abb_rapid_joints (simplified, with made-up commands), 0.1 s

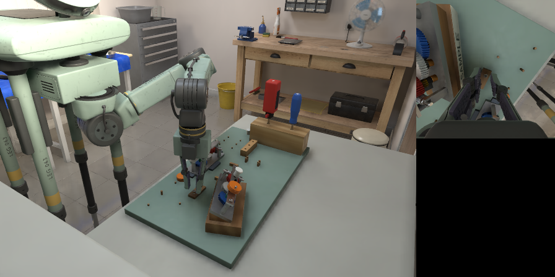R joints -69 111 71 127 -118 -92 5, 573 -3 914, 0 1 -100, -92 -39 0, 20. Torso joints 574. Base. Camera 941 -519 1384, -47 75 -47, 84 54 1
MoveAbsJ [-68.9,110.8,70.7,126.7,-117.9,-92.4,5.3], v10, fine, tool0;
g_MoveTo 19.9;
Set_torso [573.8];
Set_base [0.0,0.0,0.0];

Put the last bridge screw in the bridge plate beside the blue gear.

MoveAbsJ [-67.8,107.8,70.4,127.2,-115.9,-93.9,3.8], v150, fine, tool0;
